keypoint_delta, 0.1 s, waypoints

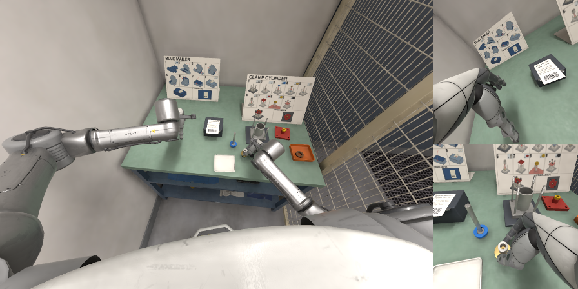R 169 706 454, -53 85 6, 46 22 86, 16, tips 15 27 134, 16 71 135, 7 48 71, -11 45 64. L -173 547 495, 0 100 0, 16 0 -99, 104, tips 9 10 133, 25 -112 135, 6 -113 135, -11 -113 131. Base. Camera 756, 0 82 58, 100 0 0

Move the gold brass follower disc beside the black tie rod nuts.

R500501500507503514493496486t500505499i500496499m500499503r500500501 L500500500501499500501499500 B500501500
